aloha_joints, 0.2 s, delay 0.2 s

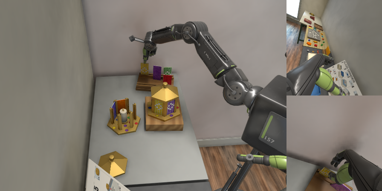R joints 31 120 -109 59 121 -37 84, -106 -862 144, 9 -11 -99, -79 -61 0, 23, tips 15 28 125, 24 66 126, 6 66 126, -10 40 66, -21 40 59. L joints 112 27 -68 122 -124 99 -19, 458 1 477, 60 -71 -38, -71 -69 16, 96, tips 15 12 123, 21 -106 124, 4 -106 125, -13 -107 122, -28 -104 102. Torso joints 394. Base. Camera 832 53 985, -54 -54 -65, -71 71 0
[1.948, 0.479, -1.184, 2.121, -2.160, 1.725, -0.330, 1.00, 0.015, 0.012, 0.123, 0.021, -0.106, 0.124, 0.004, -0.106, 0.125, -0.013, -0.107, 0.122, -0.028, -0.104, 0.102, 0.539, 2.099, -1.897, 1.024, 2.108, -0.639, 1.465, 0.24, 0.015, 0.028, 0.125, 0.024, 0.066, 0.126, 0.006, 0.066, 0.126, -0.010, 0.040, 0.066, -0.021, 0.040, 0.059, 0.394, 0.000, 0.000, 0.000]

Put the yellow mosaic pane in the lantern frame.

[1.948, 0.478, -1.185, 2.121, -2.160, 1.726, -0.330, 1.00, 0.015, 0.012, 0.123, 0.021, -0.106, 0.124, 0.004, -0.106, 0.125, -0.013, -0.107, 0.122, -0.028, -0.104, 0.102, 0.531, 2.098, -1.892, 1.029, 2.104, -0.637, 1.472, 0.24, 0.015, 0.028, 0.125, 0.024, 0.066, 0.126, 0.006, 0.066, 0.126, -0.010, 0.040, 0.066, -0.021, 0.040, 0.059, 0.394, 0.000, 0.000, 0.000]
